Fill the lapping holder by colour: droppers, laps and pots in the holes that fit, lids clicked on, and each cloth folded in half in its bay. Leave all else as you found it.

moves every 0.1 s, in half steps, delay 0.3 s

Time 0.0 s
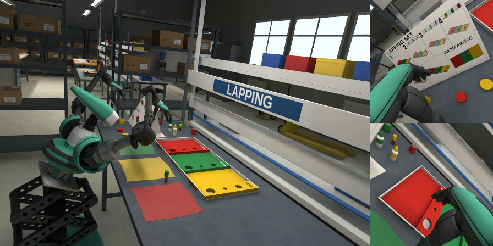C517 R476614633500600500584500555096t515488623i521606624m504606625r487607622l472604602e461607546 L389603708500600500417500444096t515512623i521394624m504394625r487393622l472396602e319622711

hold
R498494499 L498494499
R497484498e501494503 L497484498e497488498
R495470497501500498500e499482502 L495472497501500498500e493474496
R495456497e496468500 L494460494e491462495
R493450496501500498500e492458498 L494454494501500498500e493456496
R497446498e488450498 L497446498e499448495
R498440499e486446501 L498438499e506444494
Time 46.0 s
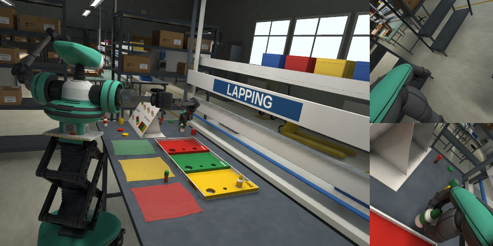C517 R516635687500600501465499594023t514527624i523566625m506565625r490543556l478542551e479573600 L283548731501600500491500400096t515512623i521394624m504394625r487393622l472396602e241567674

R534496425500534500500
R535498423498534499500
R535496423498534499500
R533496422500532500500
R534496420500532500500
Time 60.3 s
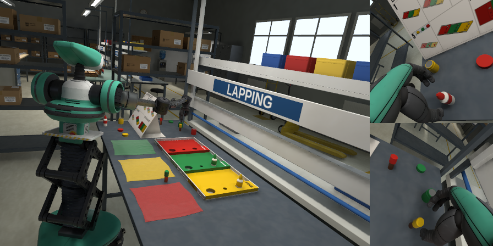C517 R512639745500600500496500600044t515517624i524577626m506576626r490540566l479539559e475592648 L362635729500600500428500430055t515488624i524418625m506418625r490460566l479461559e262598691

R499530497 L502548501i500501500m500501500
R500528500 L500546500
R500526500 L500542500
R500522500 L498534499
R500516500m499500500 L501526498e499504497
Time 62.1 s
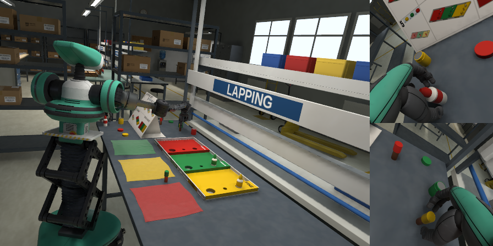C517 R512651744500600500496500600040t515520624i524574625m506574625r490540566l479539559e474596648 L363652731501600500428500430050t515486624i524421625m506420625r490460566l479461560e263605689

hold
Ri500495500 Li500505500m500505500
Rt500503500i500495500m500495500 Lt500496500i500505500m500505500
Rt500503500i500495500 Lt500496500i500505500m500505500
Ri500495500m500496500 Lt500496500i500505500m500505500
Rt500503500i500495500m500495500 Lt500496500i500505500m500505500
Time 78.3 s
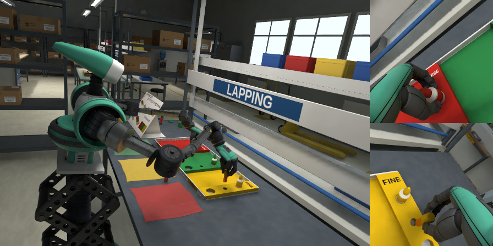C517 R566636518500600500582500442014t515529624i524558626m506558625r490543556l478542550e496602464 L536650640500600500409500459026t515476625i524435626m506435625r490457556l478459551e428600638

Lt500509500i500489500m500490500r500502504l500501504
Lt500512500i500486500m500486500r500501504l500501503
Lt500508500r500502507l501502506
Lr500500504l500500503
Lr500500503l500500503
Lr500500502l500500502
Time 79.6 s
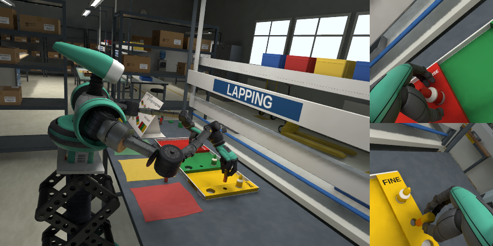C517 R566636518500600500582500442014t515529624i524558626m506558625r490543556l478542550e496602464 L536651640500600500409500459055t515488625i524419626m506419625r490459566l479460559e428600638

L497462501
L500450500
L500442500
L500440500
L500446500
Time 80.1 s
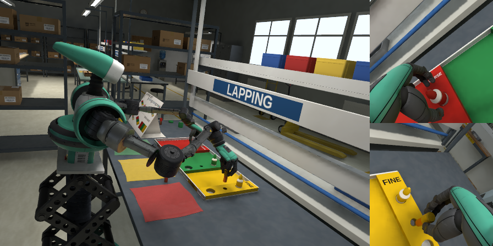C517 R566636518500600500582500442014t515529624i524558626m506558625r490543556l478542550e496602464 L536643640500600500409500459055t515488625i524419626m506419625r490460566l479461560e428598639

L498460499
L498470499
L498484499
L500492500
hold
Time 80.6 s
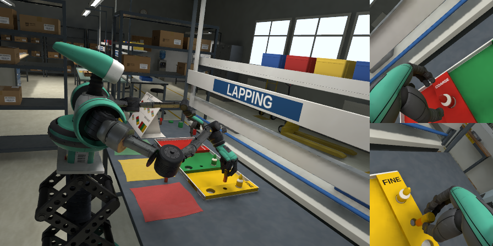C517 R566636518500600500582500442014t515529624i524558626m506558625r490543556l478542550e496602464 L535632640500600500409500459055t515488625i524419626m506419625r490460566l479461560e429593639

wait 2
R500502500
R501506498498500499500
R501510498499500497500
R503510499499500497500
R503510499499500497500
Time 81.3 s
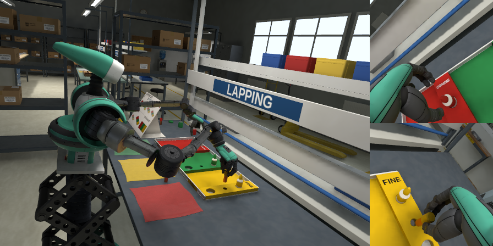C517 R566636518500600500582500442014t515529624i524558626m506558625r490543556l478542550e496603464 L536631640500600500409500459055t515488625i524419626m506419625r490460566l479461560e429593639

R501510498
R501512498498500499500
R501512498498500499500
R501512498499500497500
R501510498
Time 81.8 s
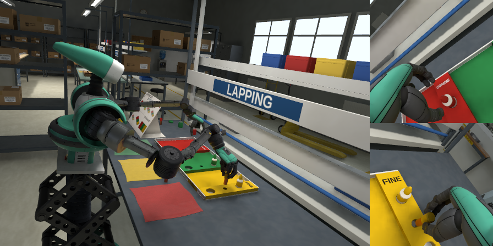C517 R566639518502600499582498442014t515529624i524558626m506558625r490543556l478542550e496604464 L536631640500600500409500459055t515488625i524419626m506419625r490460566l479461560e429593639

R500510500
R500510500498500499500
R500510500
R500510500
R498508499
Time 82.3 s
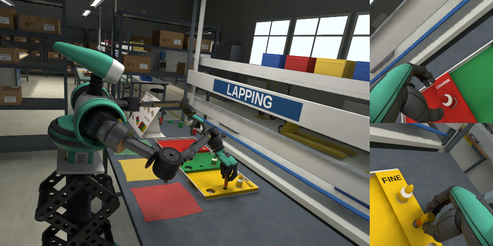C517 R567643517503600498582496442014t515529624i524558626m506558625r490543556l478542550e495605464 L536631640500600500409500459055t515488625i524419626m506419625r490460566l479461560e429593639

R498506499
R500504500
R500504500
R500504500
R500504500
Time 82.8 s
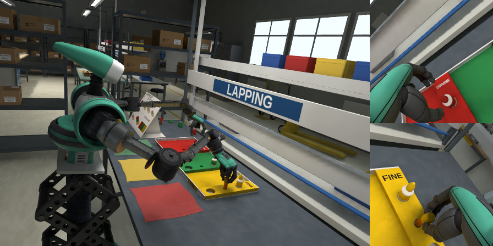C517 R567645517503600498582496442014t515529624i524558626m506558625r490543556l478542550e495606464 L536631640500600500409500459055t515488625i524419626m506419625r490460566l479461560e429593639

R500504500
R497506501
R498506499
R500506500
R500504500
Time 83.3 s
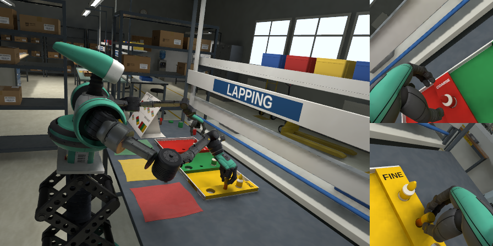C517 R567646517503600498582496442014t515529624i524558626m506558625r490543556l478542550e495606464 L536631640500600500409500459055t515488625i524419626m506419625r490460566l479461560e429593639

R499506502
R500504500
R500504500
R498502499
R498504499
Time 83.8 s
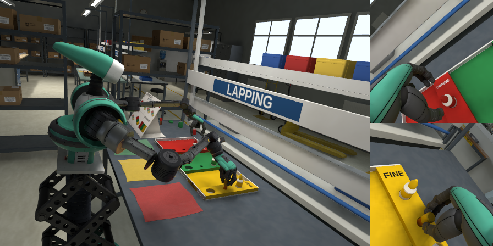C517 R567648517503600498582496442014t515529624i524558626m506558625r490543556l478542550e494607464 L536631640500600500409500459055t515488625i524419626m506419625r490460566l479461560e429593639

hold
R500504500
hold
R500504500
hold
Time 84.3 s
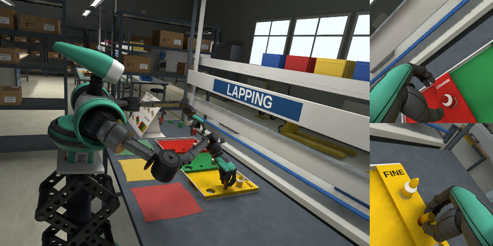C517 R567649517504600498582496442014t515529624i524558626m506558625r490543556l478542550e494607464 L536631640500600500409500459055t515488625i524419626m506419625r490460566l479461560e429593639

R500500500
hold
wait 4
Rt502509498i498492497m500498499 L492498498
Rt501504499i499497499m500499500 L483498497
Rt500499500i500501500m500501500 L474498497500502500500
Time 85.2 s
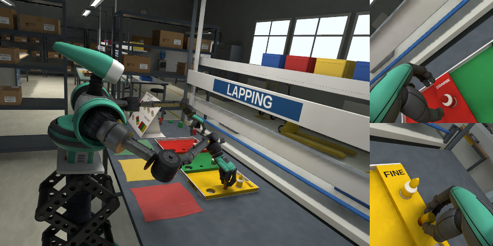C517 R567649517504600498582496442014t515529624i524558626m506558625r490543556l478542550e494607464 L535631640500600500409500459055t515488625i524419626m506419625r490460566l479461560e429593639

R498498499t500499500 L466496495
R498490499502500501500t500498500i500502500m500502500 L457496491500504500500
R500478500t500498500i500502500m500503500 L449494489500504500500
R500462500501500503500t500496500i500505500m500505500 L444494489499504502500
R497452501501498503500t500491500i500513499m500512500r500499502l500499501 L443494491499504502500
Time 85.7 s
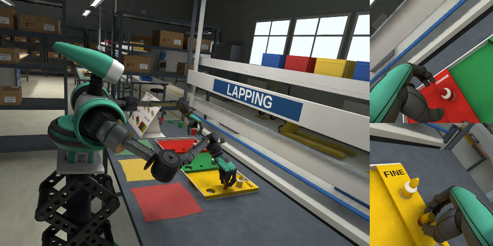C517 R567649517503600498582496442018t515527624i524560626m506559625r490543556l478542550e494607464 L529630639500600500408500460055t515488625i524419626m506419625r490460566l479461560e422594644

R489446503502496504500t500488500i500516499m500515500r500498506l501498505 L445494492
R477448503502496504500t500492500m500512500r500499505l501497505 L446492490500504500500
R457462510501496503500t500497500i500506500r500499503l501499506 L444494489499504502500
R441480515501494503500t500501500r501498503 L444494489499504502500
R427494518501492503500r501498503l500500503 L446494490499504502500e453488517
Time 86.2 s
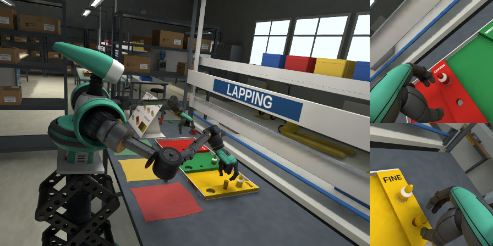C517 R565637518501600500583499444045t515515624i524576625m506575625r490541561l479540554e495604463 L515628636500600500407501463055t515488625i524419626m506419625r490460566l479461560e410595650

R425496519500492500500r500499503 L446494490500504500500
R423498518500492500500l500500501e493504484 L446492490500504500500
R423498518499494502500r500501501l500500501 L446494490499504502500
R422498520499492502500r500501501 L446492490499504502500
R423498523500492500500r500501501e500494496 L446494490499504502500
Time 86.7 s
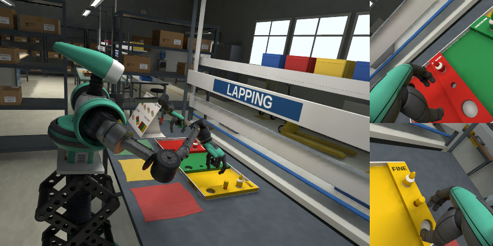C517 R548634523501600500586500449046t515516624i524578625m506577625r490539564l479539559e493606459 L501627634501600500406501466055t515488625i524419626m506419625r490460566l479461560e398593654

R425498522500492500500e508470491 L446494490500504500500
R425498519499492502500r500500501e512454491 L446494490500504500500
R423500518499492502500e514452496 L443494491499504502500
R422504516499494502500e513458498 L445494492499504502500
R422508511501494503500e511464501 L446494490499504502500
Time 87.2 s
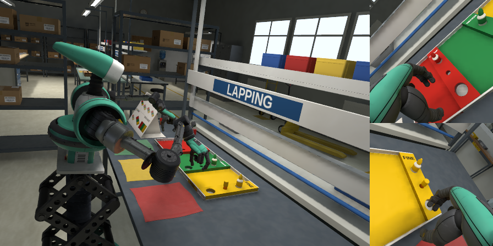C517 R530634528501600500589499454046t515516624i524578625m506577625r490540566l478539559e493604457 L489625631501600500405501469055t515488625i524419626m506419625r490460566l479461560e387590655

R423510509501492503500e509466505 L446494490500504500500
R423514509499492502500e510468510 L444494489
R425514510500492500500e511470518 L446492490500504500500
R433512508500494500500e510476522 L452494491
R443510507499496502500e510480522 L463494493
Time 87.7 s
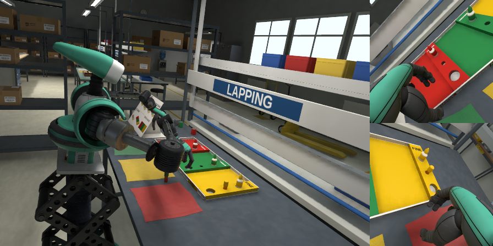C517 R508636531500600500592500461046t515516624i524578625m506577625r490540566l478539559e497592458 L473624629501600500404501473055t515488625i524419626m506419625r490460566l479461560e370584655

R459506507499496502500e508484518 L472496496499502502500
R472504505e505488515 L481496496
R486502501 L488500498
R493502501
hold
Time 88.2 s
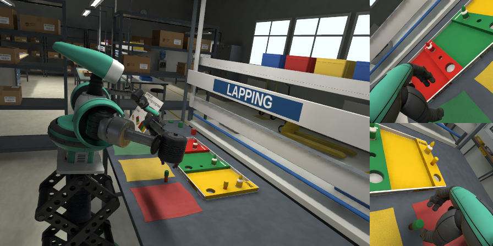C517 R496638533500600500593500464046t515516624i524578625m506577625r490540566l478539559e499588462 L465623627500600500403500475055t515488625i524419626m506419625r490460566l479461560e362580653

hold
hold
R501502498500496500500t500501500i500499500m500499500
R501508498500492500500t501506499i499497499m500497499r500500499l501500499e499486495
R503514499500490500500t500502500i500498500m500498500r499500500l501500500e499484490
R503520499500490500500t500503500e500486488
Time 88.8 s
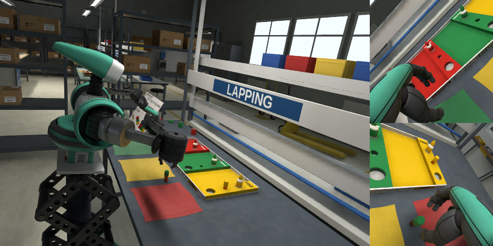C517 R495639533500600500594500465046t515516624i524578625m506577625r490540566l478539559e499587463 L464623627500600500403500475055t515488625i524419626m506419625r490460566l479461560e360579653

R503530499500490500500t500505500i500497500m500497500r500500499l500500499e499488495
R501538498t500501500i500499500m500499500r501500500l500500501e502486501
R500536500t500499500i500499500
R500532500r500500501l500500501
R500524500
